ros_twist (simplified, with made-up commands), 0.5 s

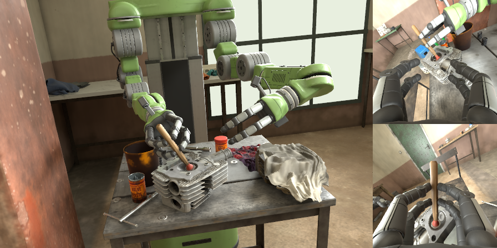R 713 -78 162, 97 18 -16, 9 -88 -47, 7, tips 19 -12 146, 18 11 145, -18 11 146, -18 -12 145. L 685 72 161, 12 -91 -40, -90 7 -42, 60, tips 19 38 147, 18 -38 147, -18 -38 146, -18 38 146. Base. Camera 1329 -97 398, -95 9 -29, 12 99 -9

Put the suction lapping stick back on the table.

right_twist: {linear: {x: 0.008, y: -0.023, z: 0.017}, angular: {x: 0.15, y: 0.03, z: -0.04}}
right_gripper: {position: 0.000}
right_thumb: {thumb_x: 0.000, thumb_y: 0.000, thumb_z: 0.000}
right_index: {index_x: 0.000, index_y: 0.000, index_z: 0.000}
right_middle: {middle_x: 0.000, middle_y: 0.000, middle_z: 0.000}
right_ring: {ring_x: 0.000, ring_y: 0.000, ring_z: 0.000}
left_twist: {linear: {x: 0.000, y: 0.000, z: 0.000}, angular: {x: 0.00, y: 0.00, z: 0.00}}
left_gripper: {position: 0.061}
left_thumb: {thumb_x: 0.000, thumb_y: 0.000, thumb_z: 0.000}
left_index: {index_x: 0.000, index_y: 0.000, index_z: 0.000}
left_middle: {middle_x: 0.000, middle_y: 0.000, middle_z: 0.000}
left_ring: {ring_x: 0.000, ring_y: 0.000, ring_z: 0.000}
cmd_vel: {linear: {x: 0.000, y: 0.000}, angular: {z: 0.000}}
